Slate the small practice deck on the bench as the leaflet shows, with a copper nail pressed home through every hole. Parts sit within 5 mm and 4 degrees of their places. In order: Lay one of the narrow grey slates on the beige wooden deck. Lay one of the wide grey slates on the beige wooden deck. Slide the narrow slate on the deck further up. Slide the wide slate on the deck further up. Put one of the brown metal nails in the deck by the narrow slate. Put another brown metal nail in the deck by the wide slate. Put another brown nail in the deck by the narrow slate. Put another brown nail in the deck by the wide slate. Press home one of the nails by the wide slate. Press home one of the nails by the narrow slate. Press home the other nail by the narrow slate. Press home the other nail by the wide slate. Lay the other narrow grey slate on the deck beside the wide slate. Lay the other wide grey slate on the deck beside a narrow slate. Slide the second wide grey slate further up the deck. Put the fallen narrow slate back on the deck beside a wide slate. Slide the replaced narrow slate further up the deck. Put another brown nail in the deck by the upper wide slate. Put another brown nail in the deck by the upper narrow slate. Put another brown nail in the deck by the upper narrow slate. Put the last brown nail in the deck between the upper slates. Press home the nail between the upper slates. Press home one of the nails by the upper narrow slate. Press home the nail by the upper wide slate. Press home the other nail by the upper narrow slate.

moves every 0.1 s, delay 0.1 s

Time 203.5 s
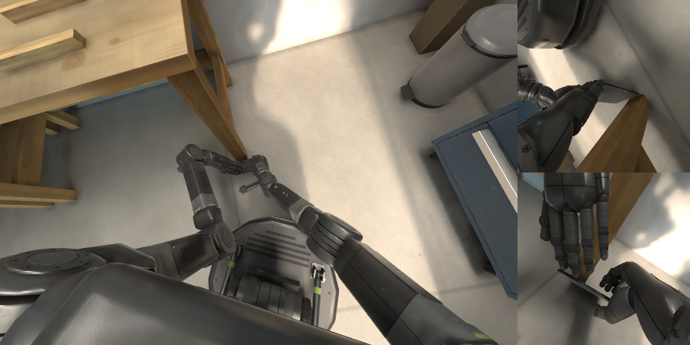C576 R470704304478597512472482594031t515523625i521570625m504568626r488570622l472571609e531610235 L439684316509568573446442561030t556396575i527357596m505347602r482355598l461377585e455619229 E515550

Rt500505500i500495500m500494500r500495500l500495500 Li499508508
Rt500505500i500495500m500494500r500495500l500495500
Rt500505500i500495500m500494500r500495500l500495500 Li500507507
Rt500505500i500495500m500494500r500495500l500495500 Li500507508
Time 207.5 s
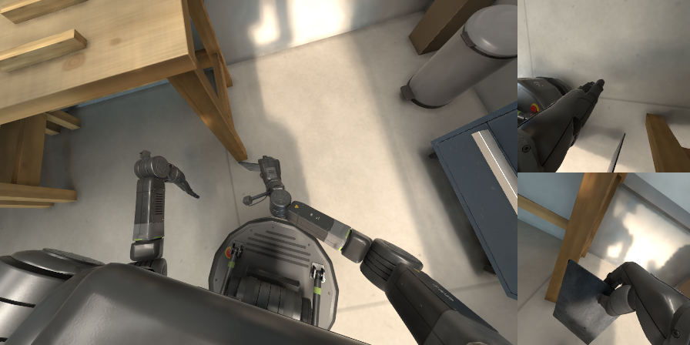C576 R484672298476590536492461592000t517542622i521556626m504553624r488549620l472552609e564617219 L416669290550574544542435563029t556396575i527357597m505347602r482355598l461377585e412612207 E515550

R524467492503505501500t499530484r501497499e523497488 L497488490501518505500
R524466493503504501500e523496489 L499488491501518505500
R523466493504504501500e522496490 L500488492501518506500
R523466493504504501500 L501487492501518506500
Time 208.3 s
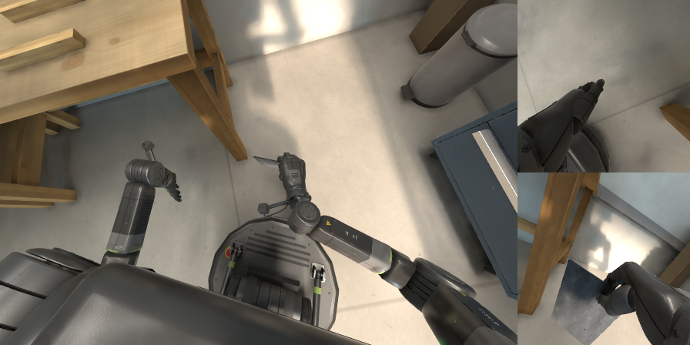C576 R503646292480587546504454589000t517542623i521556626m504553624r488550621l472552609e582614209 L415659282555582518577443528029t556396575i527357597m505347602r482355598l461377585e398603202 E515550

R523466493503504501500e519491493 L503486496501518505500
R523466493504504500500 L503486497501518505500
R523467493504503500500 L503486498501518505500
R520472494503503501500t497530484 L503486498501518505500
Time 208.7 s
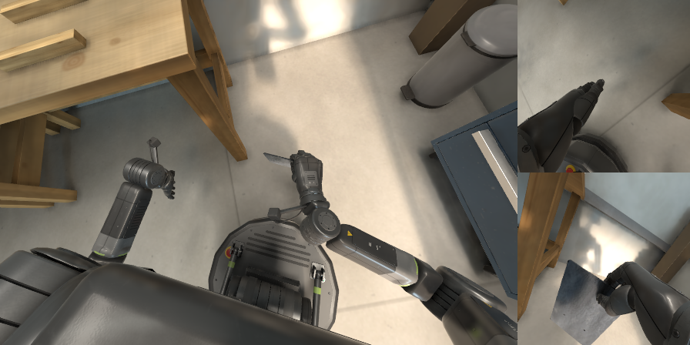C576 R513632289482585550509451586000t517542623i521556626m504553624r488550621l472552609e590611206 L416654280551586505586449506029t556396575i527357597m505347602r482355598l461377585e391597203 E515550

R515478496502503501500 L504486499501518505500
R507488497 L504487499501518505500
R503494498 L503486497501518505500
L503486492501518505500
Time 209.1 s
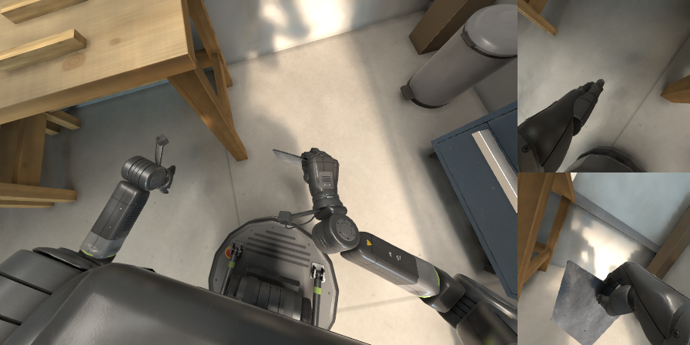C576 R520624288484583553513449585000t516541623i521556626m504553624r488550621l472552609e594608204 L417649279544590493588456482029t556396575i527357597m505347602r482355598l461377585e385593206 E515550

L502486487502518505500
Rt497530484i499473485 L500487483502517505500
L499488480501515504500e487476489
L499491483500511503500
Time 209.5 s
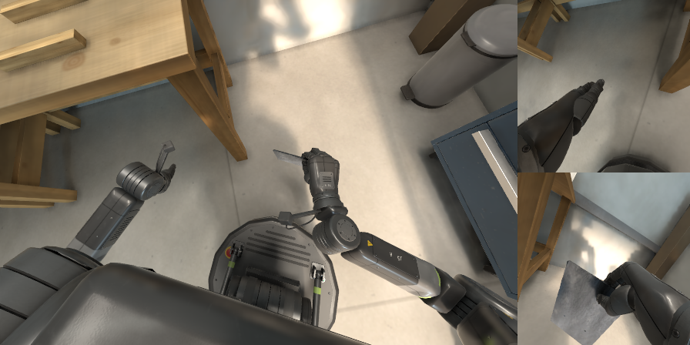C576 R520624287484583553513449585000t516541623i520556626m504553624r488550621l472552609e594608204 L417643273533593484582464456029t556396575i527357597m505347602r482355598l461377585e378583202 E515550

L499493487500507502500
R500497500 L500496493501504501500
Ri499473485m501490494
Rt496529484 L500499500500500500500
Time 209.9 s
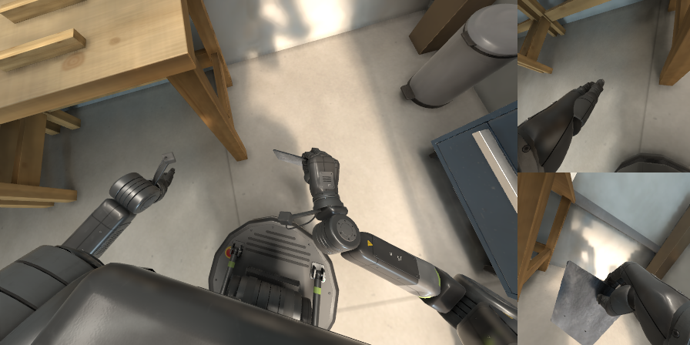C576 R520623288484583553513449585000t516541623i520556626m504553624r488550621l472552609e594608204 L417641269529594482579466448029t556396575i527357597m505347602r482355598l461377585e377579200 E515550

L500499500
hold
R500493499502500500500e498497495 L501495499e503501497
R501488499e492494485 L501490500e509503493
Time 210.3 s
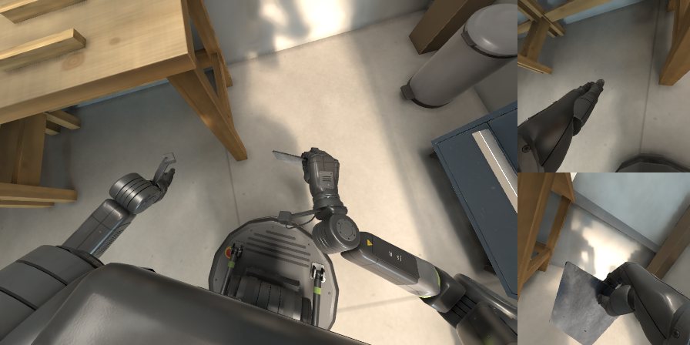C576 R520623288484583553513449585000t516541623i521555625m505553624r488551621l472552609e594608204 L417641269529594481578466448029t556396575i527357597m505347602r482355598l461377585e377579200 E515550

R501482499e488489479 L500484501501500500500e511501491
R500478499e486483478 L500481500e512496491
R500474500502500500500e485477479 L500476500501500500500e511492492
R501471499e485476480 L500473500e511490493
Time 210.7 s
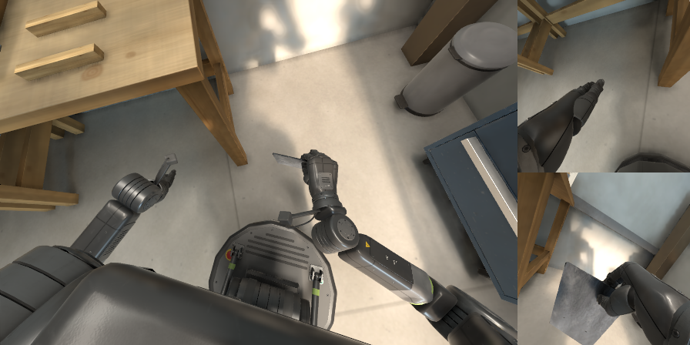C573 R521625292484583554513448584000t515541623i521555625m505553624r488551621l472552609e590612201 L418643274529594482578466448029t556396575i527357597m505347602r482355598l461377585e381587202 E515550

R501472499e486477483 L501473499e510490495
R500474499e488476487 L501475499e508488496
R500477499e490476489 L500478500e507487497
R501477499e491476489 L500478500e507486497
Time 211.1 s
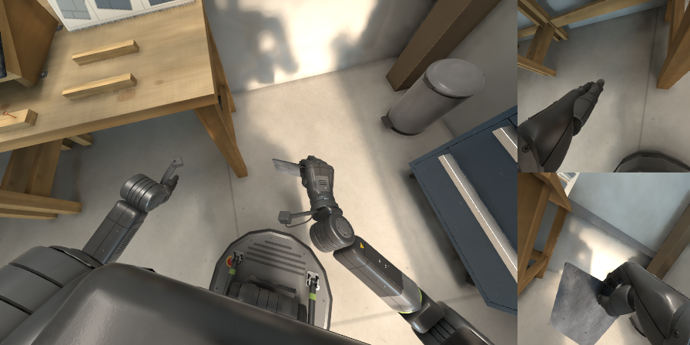C569 R524630302485582555513447583000t515541623i521555625m505553624r488551621l472552609e586616202 L421648285529594482578466447029t556396575i527357597m505347602r482355598l461377585e388598210 E515550

R501476499t497530485r501495497e491476489 L500478499e507485497
R500476499e490476490 L500477499e507485496
R500478499e491477491 L501479500e507485497
R500477499e491477491 L501478500e506484497
